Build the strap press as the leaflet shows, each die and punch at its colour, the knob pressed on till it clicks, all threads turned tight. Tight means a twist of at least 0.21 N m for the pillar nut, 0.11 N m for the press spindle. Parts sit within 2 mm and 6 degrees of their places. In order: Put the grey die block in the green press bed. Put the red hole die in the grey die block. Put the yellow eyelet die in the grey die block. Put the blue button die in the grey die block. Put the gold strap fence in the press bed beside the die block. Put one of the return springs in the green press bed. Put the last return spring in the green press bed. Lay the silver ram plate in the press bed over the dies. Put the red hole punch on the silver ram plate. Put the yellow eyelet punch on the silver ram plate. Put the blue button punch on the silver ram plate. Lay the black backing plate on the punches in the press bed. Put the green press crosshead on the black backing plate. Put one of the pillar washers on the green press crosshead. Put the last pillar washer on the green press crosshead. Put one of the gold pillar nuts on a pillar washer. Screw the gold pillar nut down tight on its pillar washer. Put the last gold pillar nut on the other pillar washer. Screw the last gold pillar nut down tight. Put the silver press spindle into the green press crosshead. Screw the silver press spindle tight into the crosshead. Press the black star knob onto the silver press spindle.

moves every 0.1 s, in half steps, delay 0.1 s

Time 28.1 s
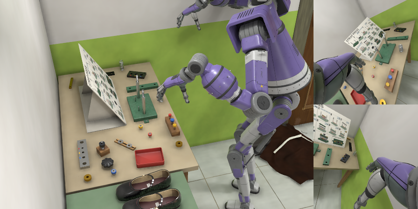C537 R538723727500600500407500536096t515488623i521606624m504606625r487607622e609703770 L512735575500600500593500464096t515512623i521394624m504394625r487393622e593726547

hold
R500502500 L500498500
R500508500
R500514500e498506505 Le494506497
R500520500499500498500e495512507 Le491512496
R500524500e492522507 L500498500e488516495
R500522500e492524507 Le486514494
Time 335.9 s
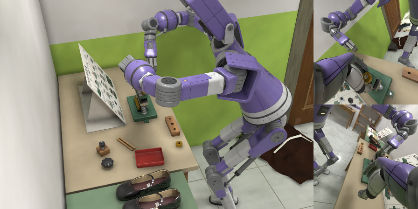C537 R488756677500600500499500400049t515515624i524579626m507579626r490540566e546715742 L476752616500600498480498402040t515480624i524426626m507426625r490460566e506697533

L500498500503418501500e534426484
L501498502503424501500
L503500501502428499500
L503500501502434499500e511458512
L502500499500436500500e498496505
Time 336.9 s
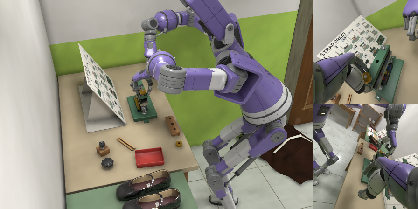C537 R488755677500600500499500400049t515515624i524579626m507579626r490540566e546715742 L476752616501600501599499485040t515480624i524426626m507426626r490460566e507684538

L500500500498386501500e460488610
L501500502497388499500t500495500i500506500m500505500
L500500500497386499500e474500600
L503502501497410499500t500495500i500507500m500506500
L503500501497456499500t500496500i500507500m500506500
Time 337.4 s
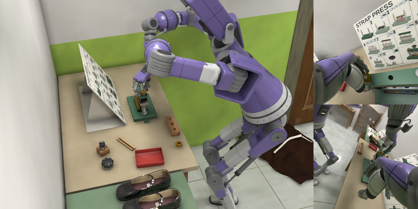C537 R488756677500600500499500400049t515515624i524579626m507579626r490540566e546715742 L476752616499600501572500570031t515476624i524431626m507430626r490460566e500683560

L502500499499488498500t500496500i500506500m500503500
Lt500496500i500501499m500501499
L503502501499524498500t500494498i499505498m499504498
L501502502500568500500t501482495i498511497m499510496r500500497e511492453
L500500500500598500500t502473490i497517495m499516494
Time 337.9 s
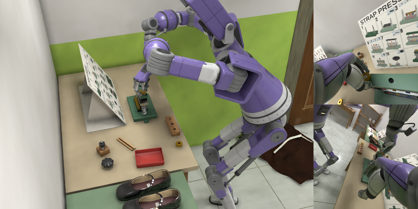C537 R488756677500600500499500400049t515515624i524579626m507579626r490540566e546715742 L476752616500600500573500569025t516473624i524434625m506432625r490460566e499683563

L502500499500610500500t502472490i498516495m500516494r500500497e527496403
L502500499500612500500t501471489i498516495r500500497
L502498499502610499500r500500497e540516397
L501498497502606499500m499515494r500500497
L501500497501604502500r500500497
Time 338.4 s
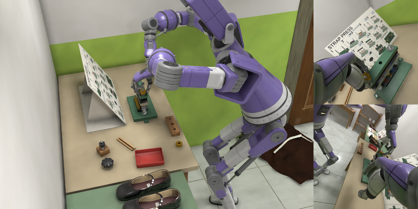C537 R488755677500600500499500400049t515515624i524579626m507579626r490540566e546715742 L476752616501600499595499468021t517472624i524437626m506434625r490459560e508685535

L499500498500600500500e535508443
L499500498502588499500t500472489r500499497
L497498499503578501500
L497498499503560501500e504516486
L496498500503532501500r500499499
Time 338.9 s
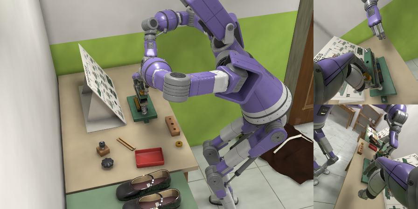C537 R488756677500600500499500400049t515515624i524579626m507579626r490540566e546715742 L477752616500600499549500413021t517472624i524437626m506434625r490459557e513688526

hold
hold
hold
L496498500500532500500t499471488r500499500e490540499
L496498500500564500500e478580501
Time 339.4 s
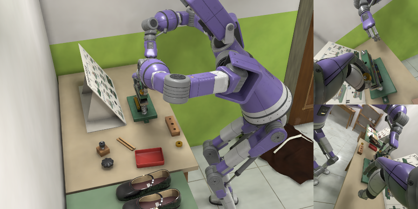C537 R489755677500600500499500400049t515515624i524579626m507579626r490540566e546715742 L477752616500600499534500406021t517472624i524438625m506435625r490458556e512692526

L496498500502570499500e476582511
L496498500502542499500
L496498502
hold
Lt498471489
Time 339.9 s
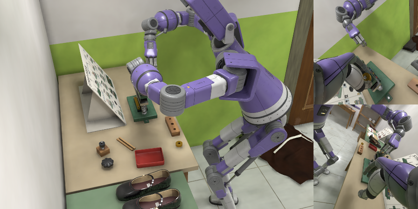C537 R488755677500600500499500400049t515515624i524579626m507579626r490540566e546715742 L477752616500600500502500400021t517472624i524438625m506435625r490457556e509703527

L496498502500514500500
L496498500498556501500
L496498500500580500500
L496498502502554499500
hold
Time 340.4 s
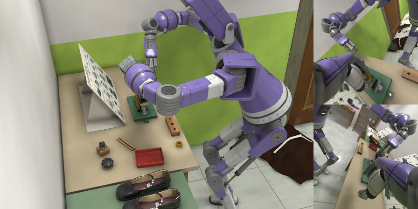C537 R488756677500600500499500400049t515515624i524579626m507579626r490540566e546715742 L477752616501600500462500407021t516472624i524438625m506435625r490457556e505707534

L496498502501504502500
hold
hold
L496498502500546500500t497471489m500514495
L496498502500584500500e464504572
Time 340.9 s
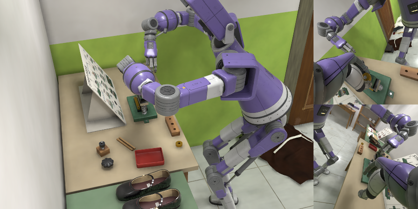C537 R489755677500600500499500400049t515515624i524579626m507579626r490540566e546715742 L477752615500600500450500414021t516472624i524437626m506435625r490457556e503708537

L496498505500564500500
L497498504500526500500
L497498504500506500500
hold
hold
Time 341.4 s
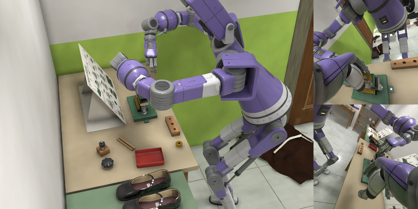C537 R488755677500600500499500400049t515515624i524579626m507579626r490540566e546715742 L477752615500600500427500432021t517472624i524437626m506435626r490457556e500708544

L497498504500524500500t495471488m500513494
L497498504500542500500
L497498504500534500500
hold
Lt494471488i497515494
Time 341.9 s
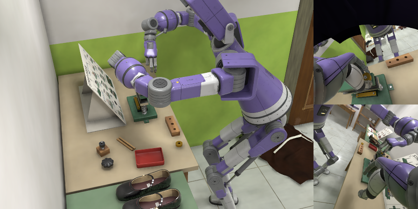C537 R488755677500600500499500400049t515515624i524579626m507579626r490540566e546715742 L476752615500600500415500448021t518472624i524437626m506435625r490457556e498709549

hold
L498498505500506500500
L498498505500524500500t493472489
L498498505500542500500e490492540
L498498505500534500500
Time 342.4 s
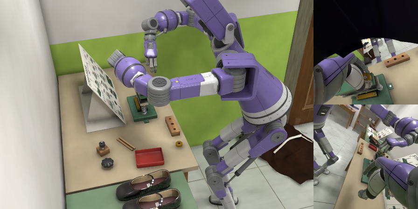C537 R488755677500600500499500400049t515515624i524579626m507579626r490540566e546715742 L476752615500600500408500461021t518472624i523437625m506435625r490457556e497708553

hold
Lt491472489
hold
L500498504501506502500
L500498504501526502500
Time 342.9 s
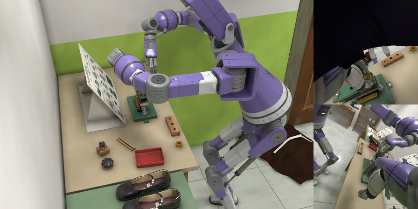C537 R488755677500600500499500400049t515515624i524579626m507579626r490540566e546715742 L476752615500600500406500467021t518472624i523436625m506436625r490457556e496708555

L498498505500542500500t490471488m500512495
L498498505500534500500
hold
Lt488472488
hold
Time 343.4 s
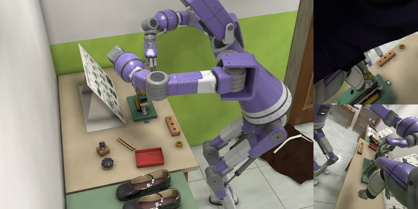C537 R488755677500600500499500400049t515515624i524579626m507579626r490540566e546715742 L476752615500600500401500486021t518472624i523436625m506435625r490457556e495708559

Lt496479493i499513496m500509496
Lt496493498i500504499m500503499
Lt500501500i500499500m500499500
Li499499500
Lt498502500i499498500m500498500
Lt498502500i500498500m500498500
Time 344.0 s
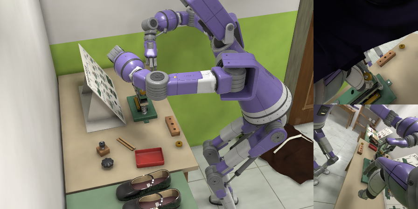C537 R488756677500600500499500400049t515515624i524579626m507579626r490540566e546715742 L476752616499600500401500487026t520474624i523433626m506434625r490457556e495708560

Lt498505500i500495500m500494500r500501501
Lt496509500i500491500m500491500r500501505
Lr500503507
Lt497504500i500496499r500502507
Lt499500500r500501505
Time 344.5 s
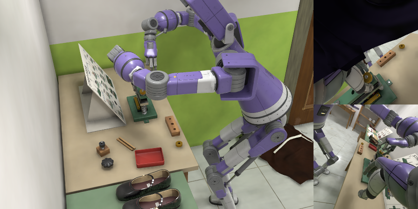C537 R488756677500600500499500400049t515515624i524579626m507579626r490540566e546715742 L476752616500600500401500487042t516482624i523425626m506425625r490458560e495708560

hold
hold
Lr500500501
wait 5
R502500495t500501500i499499500m500499500 L499496498500498500500
R508502468 L497476495500492500500
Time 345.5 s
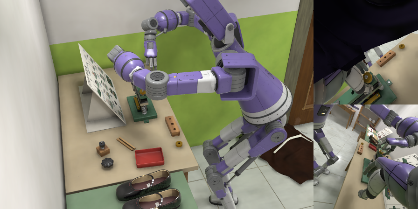C537 R488756677500600500499500400049t515515624i524579626m507579626r490540566e546715742 L476752616500600500401500487043t515483624i523424625m506424625r490460566e495708560

R515504435i500499500 L492456489500484500500
R521504409 L488456482500474500500e506474477
R525504395 L485468476500466500500e506482469
R526506393 L482478475500462500500e510490463
R526506393 L483484477502462499500e511492462
